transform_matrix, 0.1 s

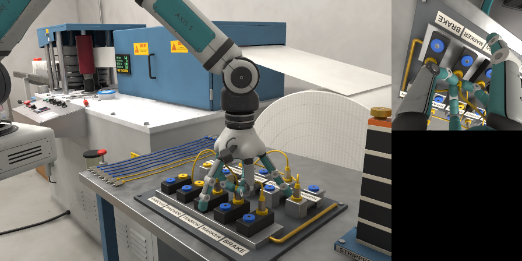R 317 -489 872, 0 0 -100, 70 72 0, 6, tips 0 -9 129, 89 -29 145, 9 14 133, -8 1 126, -99 -32 141. Base. Camera -288 -756 1189, 82 50 -26, 51 -86 -3
matrix: -0.718 0.696 -0.001 0.317 0.696 0.718 0.005 -0.489 0.004 0.002 -1.000 0.872; gripper: 0.006; thumb: 0.000 -0.009 0.129; index: 0.089 -0.029 0.145; middle: 0.009 0.014 0.133; ring: -0.008 0.001 0.126; little: -0.099 -0.032 0.141
base: 0.000 0.000 0.000

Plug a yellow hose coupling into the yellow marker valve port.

matrix: -0.718 0.696 -0.001 0.317 0.696 0.718 0.003 -0.489 0.003 0.001 -1.000 0.872; gripper: 0.027; thumb: 0.000 -0.027 0.133; index: 0.105 -0.034 0.136; middle: 0.016 0.022 0.134; ring: -0.017 0.021 0.133; little: -0.109 -0.035 0.132
